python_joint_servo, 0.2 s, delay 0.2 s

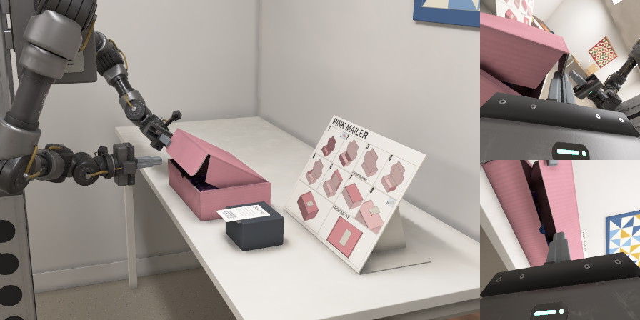R joints -27 3 -57 100 46 19 -99, 302 -12 915, 99 15 -3, 3 0 100, 0. L joints 41 48 -103 90 15 46 -104, 373 129 923, 3 -100 0, -83 -3 56, 2. Torso joints 870. Base. Camera -32 -1623 1412, 33 90 -29, 94 -34 1
right.servo_j([-0.471, 0.055, -0.996, 1.738, 0.803, 0.327, -1.720])
right.gripper.move(0.000)
left.servo_j([0.710, 0.833, -1.795, 1.578, 0.253, 0.805, -1.822])
left.gripper.move(0.002)
torso.move(0.870)
base.move(0.000, 0.000, 0.000)

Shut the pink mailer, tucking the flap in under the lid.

right.servo_j([-0.471, 0.055, -0.996, 1.740, 0.803, 0.326, -1.721])
left.servo_j([0.728, 0.823, -1.838, 1.565, 0.301, 0.809, -1.844])
left.gripper.move(0.003)
